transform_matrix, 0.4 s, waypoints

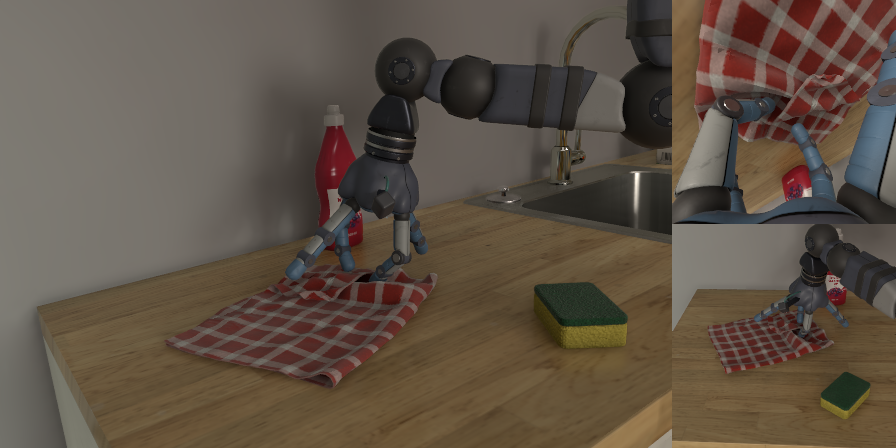R 203 -253 29, 16 -20 -97, 10 -97 22, 33, tips 0 -25 147, 115 0 129, 0 24 147, -115 0 129. Base. Camera 619 301 276, -55 -80 -26, -81 58 -7
matrix: 0.982 0.098 0.160 0.203 0.130 -0.971 -0.202 -0.253 0.135 0.219 -0.966 0.029; gripper: 0.033; thumb: 0.000 -0.025 0.147; index: 0.115 0.000 0.129; middle: 0.000 0.024 0.147; ring: -0.115 0.000 0.129
base: 0.000 0.000 0.000

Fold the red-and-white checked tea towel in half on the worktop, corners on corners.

matrix: 0.981 0.115 0.159 0.213 0.147 -0.968 -0.206 -0.273 0.130 0.225 -0.966 0.028; middle: 0.000 0.025 0.147
